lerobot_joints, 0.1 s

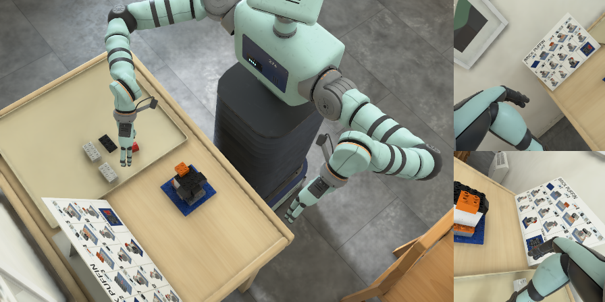R joints 73 53 -54 100 91 -75 42, 554 -102 983, 0 -1 -100, 76 65 0, 79, tips 12 -7 104, 17 83 106, 3 86 105. L joints 18 102 30 111 134 -109 66, 399 395 1218, 0 0 -100, -100 0 0, 81, tips 13 10 103, 18 -89 104, 3 -90 105. Torso joints 240. Base. Camera 876 514 2324, -36 -28 -89, -72 69 7
{"right_j1.pos": 73.0, "right_j2.pos": 52.8, "right_j3.pos": -54.3, "right_j4.pos": 100.1, "right_j5.pos": 90.7, "right_j6.pos": -75.3, "right_j7.pos": 41.8, "right_grip.pos": 98, "right_thumb_x.pos": 12.4, "right_thumb_y.pos": -7.2, "right_thumb_z.pos": 104.2, "right_index_x.pos": 17.2, "right_index_y.pos": 83.0, "right_index_z.pos": 106.1, "right_middle_x.pos": 3.4, "right_middle_y.pos": 86.5, "right_middle_z.pos": 105.4, "left_j1.pos": 18.1, "left_j2.pos": 102.4, "left_j3.pos": 30.0, "left_j4.pos": 110.5, "left_j5.pos": 133.6, "left_j6.pos": -109.1, "left_j7.pos": 65.8, "left_grip.pos": 100, "left_thumb_x.pos": 12.7, "left_thumb_y.pos": 10.3, "left_thumb_z.pos": 103.3, "left_index_x.pos": 17.8, "left_index_y.pos": -89.0, "left_index_z.pos": 104.3, "left_middle_x.pos": 3.5, "left_middle_y.pos": -89.5, "left_middle_z.pos": 105.3, "t1.pos": 240.0, "forward.pos": 0.0, "left.pos": 0.0, "turn_left.pos": 0.0}

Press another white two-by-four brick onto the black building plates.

{"right_j1.pos": 70.0, "right_j2.pos": 53.6, "right_j3.pos": -51.5, "right_j4.pos": 94.0, "right_j5.pos": 98.1, "right_j6.pos": -72.2, "right_j7.pos": 21.6, "right_grip.pos": 99, "right_thumb_x.pos": 12.4, "right_thumb_y.pos": -7.6, "right_thumb_z.pos": 104.5, "right_index_x.pos": 17.4, "right_index_y.pos": 86.6, "right_index_z.pos": 104.8, "right_middle_x.pos": 3.4, "right_middle_y.pos": 87.0, "right_middle_z.pos": 105.3, "left_j1.pos": 18.1, "left_j2.pos": 102.4, "left_j3.pos": 29.9, "left_j4.pos": 110.5, "left_j5.pos": 133.6, "left_j6.pos": -109.1, "left_j7.pos": 65.8, "left_grip.pos": 100, "left_thumb_x.pos": 12.7, "left_thumb_y.pos": 10.3, "left_thumb_z.pos": 103.3, "left_index_x.pos": 17.8, "left_index_y.pos": -89.0, "left_index_z.pos": 104.3, "left_middle_x.pos": 3.5, "left_middle_y.pos": -89.5, "left_middle_z.pos": 105.3, "t1.pos": 240.0, "forward.pos": 0.0, "left.pos": 0.0, "turn_left.pos": 0.0}
